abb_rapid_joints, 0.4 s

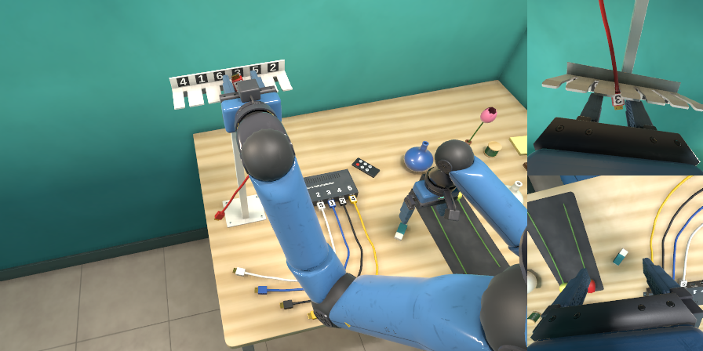R joints -30 15 98 0 -113 30, 461 2 881, 0 0 -100, 0 100 0, 94. L joints 35 27 128 35 -80 -14, 599 425 1282, 98 1 -18, 0 100 0, 41. Torso joints 689. Base. Camera 24 498 1739, 60 -11 -79, -22 -98 -3
T_ROB_R: MoveAbsJ [-29.7,15.4,97.8,0.0,-113.3,29.7], vmax, fine, tool0;
T_ROB_R: g_MoveTo 94.0;
T_ROB_L: MoveAbsJ [34.8,27.4,128.1,34.5,-79.8,-13.9], vmax, fine, tool0;
T_ROB_L: g_MoveTo 40.8;
Set_torso [689.1];
Set_base [0.0,0.0,0.0];

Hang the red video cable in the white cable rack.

T_ROB_R: MoveAbsJ [-29.7,15.4,97.9,0.0,-113.3,29.7], vmax, fine, tool0;
T_ROB_L: MoveAbsJ [39.5,26.1,135.6,38.6,-85.8,-11.6], vmax, fine, tool0;
T_ROB_L: g_MoveTo 69.9;
